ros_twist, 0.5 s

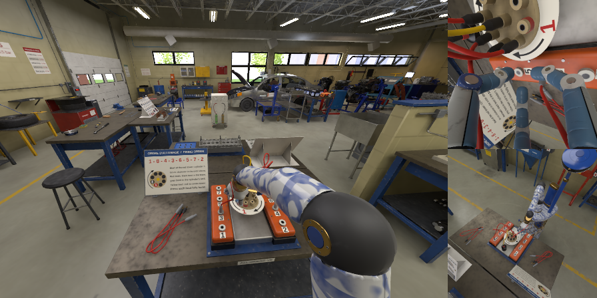R 567 254 218, 46 16 -87, -81 48 -34, 27, tips 0 -21 146, 19 11 147, -18 10 147. Base. Camera 34 176 751, 86 22 -46, 25 -97 0

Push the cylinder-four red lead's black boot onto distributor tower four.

twist: {linear: {x: -0.029, y: -0.018, z: -0.022}, angular: {x: -0.03, y: -0.02, z: 0.00}}
gripper: {position: 0.027}
thumb: {thumb_x: 0.000, thumb_y: 0.000, thumb_z: 0.000}
index: {index_x: 0.000, index_y: 0.000, index_z: 0.000}
middle: {middle_x: 0.000, middle_y: 0.000, middle_z: 0.000}
cmd_vel: {linear: {x: 0.001, y: 0.001}, angular: {z: -0.001}}
